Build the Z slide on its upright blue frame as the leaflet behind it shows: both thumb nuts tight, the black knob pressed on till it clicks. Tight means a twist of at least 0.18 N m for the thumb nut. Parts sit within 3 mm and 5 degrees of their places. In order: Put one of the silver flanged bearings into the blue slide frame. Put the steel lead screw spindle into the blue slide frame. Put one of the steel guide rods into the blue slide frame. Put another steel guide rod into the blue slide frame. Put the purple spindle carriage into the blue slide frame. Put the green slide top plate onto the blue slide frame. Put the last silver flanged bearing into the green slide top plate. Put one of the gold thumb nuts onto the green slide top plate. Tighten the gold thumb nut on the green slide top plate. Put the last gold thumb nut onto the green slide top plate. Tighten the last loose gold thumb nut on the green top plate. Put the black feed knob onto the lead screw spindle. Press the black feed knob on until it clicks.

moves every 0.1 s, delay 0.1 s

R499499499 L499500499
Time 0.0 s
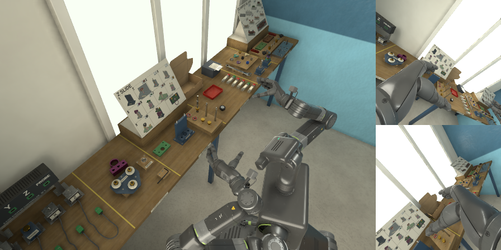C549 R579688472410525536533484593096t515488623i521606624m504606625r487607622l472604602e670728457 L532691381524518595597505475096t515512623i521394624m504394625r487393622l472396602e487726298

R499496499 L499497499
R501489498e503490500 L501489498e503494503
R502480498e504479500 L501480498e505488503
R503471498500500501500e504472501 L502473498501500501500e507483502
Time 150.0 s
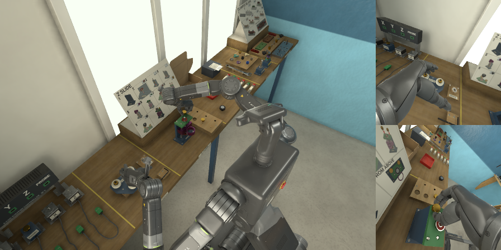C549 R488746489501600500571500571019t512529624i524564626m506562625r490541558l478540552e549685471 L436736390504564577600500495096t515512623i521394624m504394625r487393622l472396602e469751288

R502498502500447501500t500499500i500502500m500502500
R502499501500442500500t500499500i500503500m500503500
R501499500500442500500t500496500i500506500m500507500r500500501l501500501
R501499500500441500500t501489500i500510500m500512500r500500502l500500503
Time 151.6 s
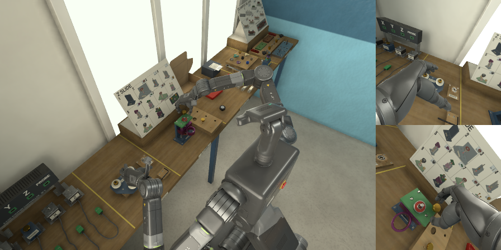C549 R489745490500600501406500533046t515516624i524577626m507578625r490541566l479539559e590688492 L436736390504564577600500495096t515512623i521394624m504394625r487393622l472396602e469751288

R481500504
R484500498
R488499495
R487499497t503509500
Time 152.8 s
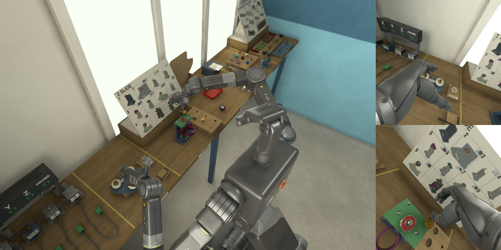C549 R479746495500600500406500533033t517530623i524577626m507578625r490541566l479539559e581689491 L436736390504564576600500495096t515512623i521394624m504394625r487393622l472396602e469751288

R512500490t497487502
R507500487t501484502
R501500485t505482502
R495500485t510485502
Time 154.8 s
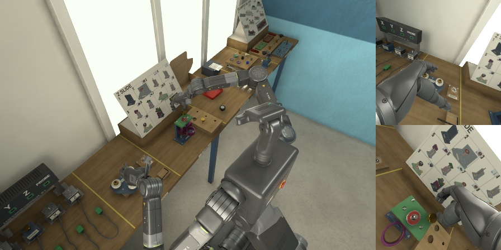C549 R480745492499600501405499532032t500530620i524577626m507578625r490541566l479539559e582688491 L436736391504564576600500495096t515512623i521394624m504394625r487393622l472396602e469751288

R494503499t517467503e490499497
R498503504t521470502e494502499
R503503506t524474501
R509504505t524478500
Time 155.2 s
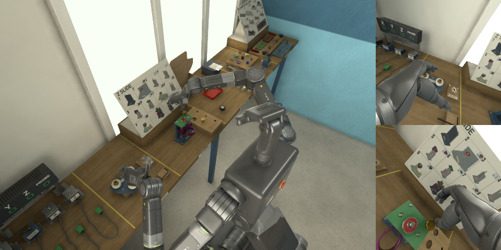C549 R477745493500600501405499531047t502516623i524577626m507578625r490541566l479539559e580688490 L436736391504564576600500495096t515512623i521394624m504394625r487393622l472396602e469751288

R513504502t524481499
R515504497t522484498
R513502492t520494498
R509499490t510505499
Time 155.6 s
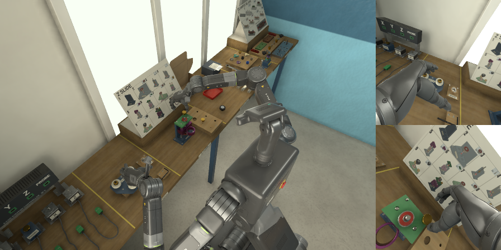C549 R481746496500600500405500532067t521496624i524577626m507578625r490541566l479539559e583690491 L436736391504564576600500495096t515512623i521394624m504394625r487393622l472396602e469751288

R505499489t493515502
R501500489t486517502
R496499490t487515501
R491499493t493509500
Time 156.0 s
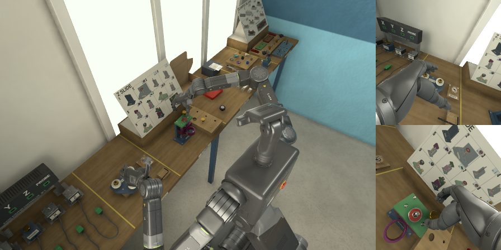C549 R483746491500600500405500532055t523508625i524577626m507578625r490541566l479539559e584688491 L436736390504564577600500495096t515512623i521394624m504394625r487393622l472396602e469751288

R488498499t496509500
R488499505t497511499
R491499511t496513499
R496499516t494514499
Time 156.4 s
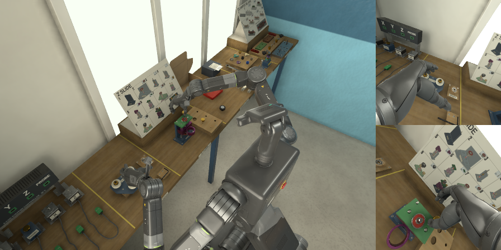C549 R479746489500600500405500533053t520510625i524577626m507578625r490541566l479539559e580689490 L436736390504564577600500495096t515512623i521394624m504394625r487393622l472396602e469751288

R502499518t491512499
R509499516t489506499
R514500509t490499499
R516500501t495495500
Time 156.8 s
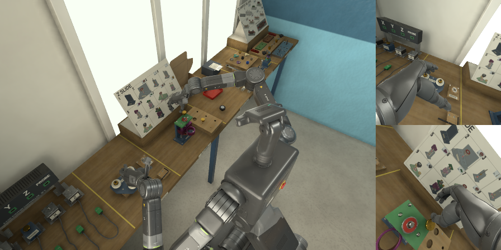C549 R478745494500600500406500533036t514526623i524577626m507578625r490541566l479539559e580690491 L436736390504564577600500495096t515512623i521394624m504394625r487393622l472396602e468751288

R513499494t498493501
R509498489t501492501
R503499487t504491501e501493498
R498499486t507492501
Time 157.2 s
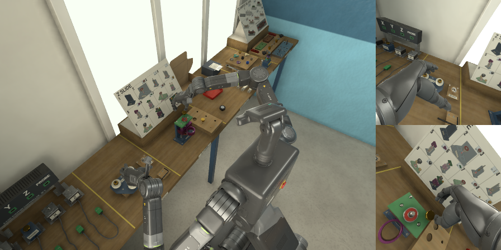C549 R484746493500600501405500533041t506521623i524577626m507578625r490541566l479539559e585689492 L436736391504564576600500495096t515512623i521394624m504394625r487393622l472396602e469751288

R492498487t510494501
R488498491t513499502
R487498495t513505501
R491499498t511511501
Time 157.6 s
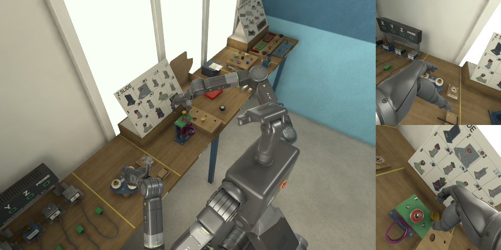C549 R482746490500600500405500532057t510505624i524577626m507578625r490541566l479539559e583688491 L436736391504564576600500495096t515512623i521394624m504394625r487393622l472396602e469751288

Rt506514500
Rt501512500
Rt498508499
Rt496506499
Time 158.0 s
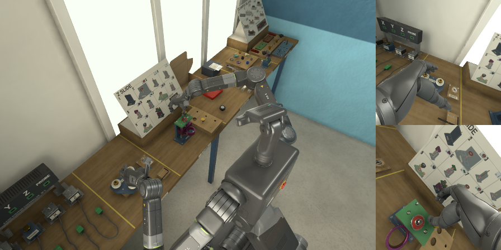C549 R479746489500600500405500532046t522516625i524577626m507578625r490541566l479539559e581688490 L436736390504564577600500495096t515512623i521394624m504394625r487393622l472396602e469751288

Rt495503499
R499499503t494501500
R496499508t493499500
R497500512t492498500
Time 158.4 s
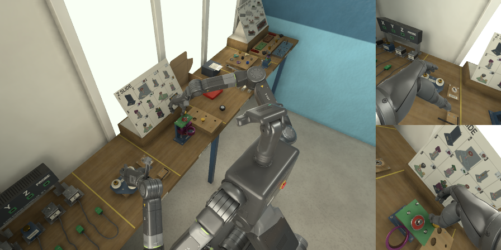C549 R479746489500600500405500533042t521521624i524577626m507578625r490541566l479539559e580688490 L436736390504564577600500495096t515512623i521394624m504394625r487393622l472396602e469751288

R501500515t491498500
R507500515t490497500
R512500512t490494500
R515501505t491491501
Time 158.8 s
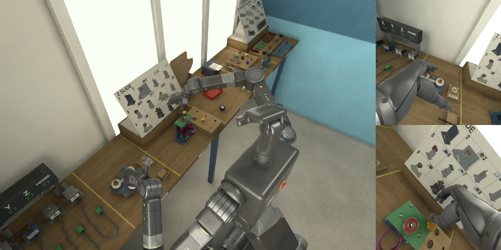C549 R478745493500600500405500533038t517524624i524577626m507578625r490541566l479539559e580689491 L436736390504564577600500495096t515512623i521394624m504394625r487393622l472396602e469751288

R516500498t495488501
R513500492t499488501
R507498488t502491500
R508499487t504495500
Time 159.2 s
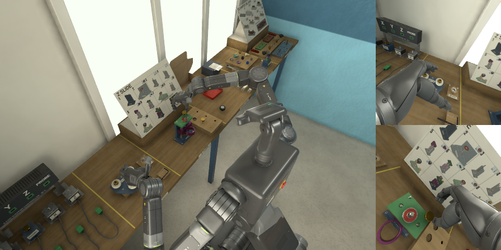C549 R483746494500600500405500533049t508514624i524577626m507578625r490541566l479539559e585689492 L436736391504564576600500495096t515512623i521394624m504394625r487393622l472396602e469751288

R514500488t506499500
R516500493t506502500
R511500498t504505500
hold
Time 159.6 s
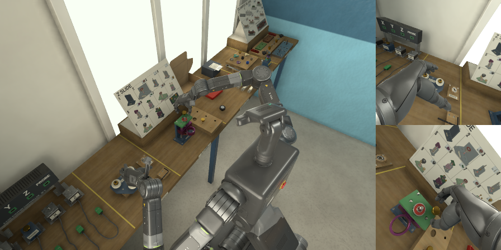C549 R488746490500600500405500533051t514512624i524577626m507578625r490541566l479539559e589688492 L436736390504564577600500495096t515512623i521394624m504394625r487393622l472396602e469751288

Rt501504500
R500499500t500505500i500494499m500495500
Rt500505500
Rt500504500i500495500m500495500
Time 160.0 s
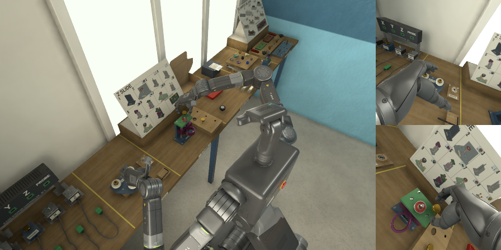C549 R488746490500600500405500532045t515516624i524576625m507577625r490541566l479539559e589688492 L436736390504564577600500495096t515512623i521394624m504394625r487393622l472396602e469751288

Rt500504500i500496500m500495500
Rt500503500i500496500m500495500
Rt500504500i500496500m500495500
Rt500504500i500496500m500495500
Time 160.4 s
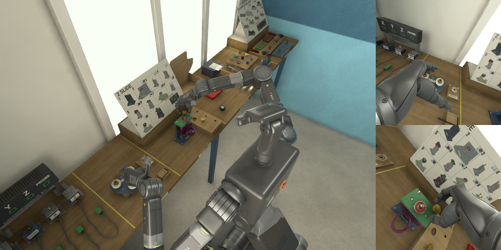C549 R488746490500600500405500532032t515522624i524568625m507569625r490541566l479539559e589688492 L436736390504564577600500495096t515512623i521394624m504394625r487393622l472396602e469751288

Rt500504500i500496500m500495500
Rt500504500i500496500m500495500
Rt500504500i500496500m500495500
Rt500504500i500496500m499500500
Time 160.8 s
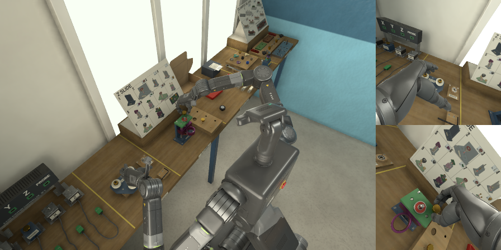C549 R488746490500600500405500532023t515526624i524564625m507564625r490541566l479539559e589688492 L436736390504564577600500495096t515512623i521394624m504394625r487393622l472396602e469751288

Rt500501500i499500500m500499500
Rt500509498i499497499m500495498r500500499l500500499
Rt501515496i499494498m500492497r500500497l500500497
Ri499493498l501500497
Rt501515496i499492498m499491497r500500497
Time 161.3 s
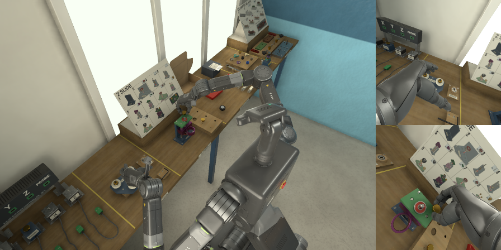C549 R488746490500600500405500532019t515528624i524563625m507562625r490541563l479539557e589688492 L436736390504564577600500495096t515512623i521394624m504394625r487393622l472396602e469751288

Rr500500497l501501498
Rl500500498
Rr500500497l500500498
R502499500500503500500r500500497l500500498
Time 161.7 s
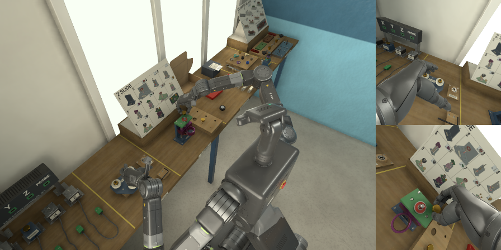C549 R488746490500600500405500532019t515528624i524562625m506562625r490540561l479540555e589688492 L436736390504564577600500495096t515512623i521394624m504394625r487393622l472396602e469751288

R502499500500516500500
R502499500500531500500r500501497l500501498e486482491
R502499500500545500500t501517495i499492497m500491496
R501499500500553500500t501514496i499493498m500492497
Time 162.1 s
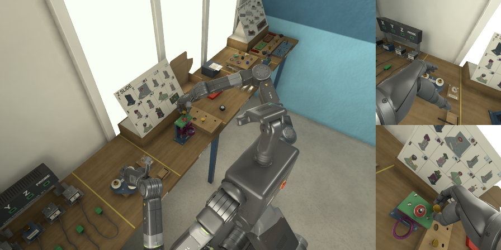C549 R488746490500600500418500557019t515529624i524562625m506562626r491541557l479540552e587685491 L436736390504564576600500495096t515512623i521394624m504394625r487393622l472396602e469751288

R501499500500558500500t501516495i499492497m500491496r499501499l500501499
R501499500500558500500t502519494i498491497m499489495
R501499500500558500500t503521493i498490497r499501499e450495474
R502499500500559500500t503514496i498494498m499491496r500501499
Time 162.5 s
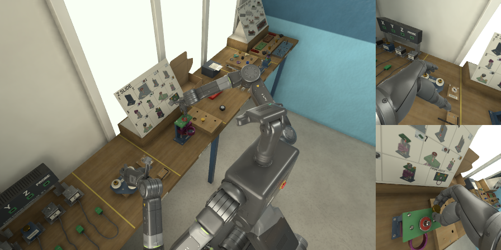C549 R488746490500600500482500598018t513529624i524561625m506562625r490542556l478542551e571679483 L436736390504564576600500495096t515512623i521394624m504394625r487393622l472396602e469751288

R502499500501558500500
R502499500500556500500t506517495i499494498m500490496
R502499500500479500500t509517495
hold
